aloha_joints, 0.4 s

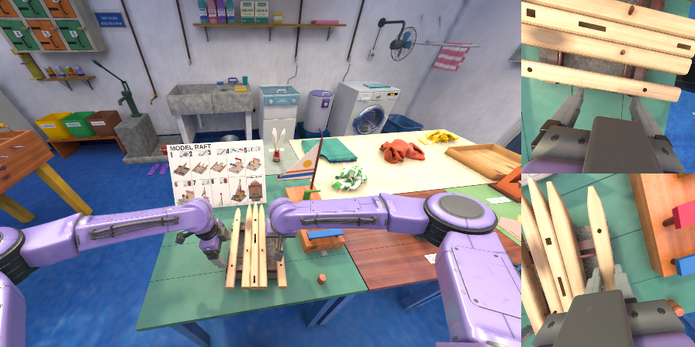R joints 97 34 71 113 -81 -85 109, 477 -81 71, 26 -1 -96, -3 -100 0, 25. L joints 97 49 70 115 -65 -73 -7, 437 111 65, -1 -24 -97, -100 3 0, 85. Torso joints 728. Base. Head -2 39. Camera 136 -4 654, 77 -3 -63, -4 -100 0
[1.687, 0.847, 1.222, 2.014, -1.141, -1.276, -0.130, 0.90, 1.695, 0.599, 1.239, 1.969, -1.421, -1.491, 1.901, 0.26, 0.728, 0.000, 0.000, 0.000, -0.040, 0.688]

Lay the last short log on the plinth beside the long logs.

[1.687, 0.847, 1.222, 2.014, -1.141, -1.275, -0.131, 0.90, 1.694, 0.557, 1.238, 1.944, -1.416, -1.487, 1.916, 0.00, 0.728, 0.000, 0.000, 0.000, -0.040, 0.688]
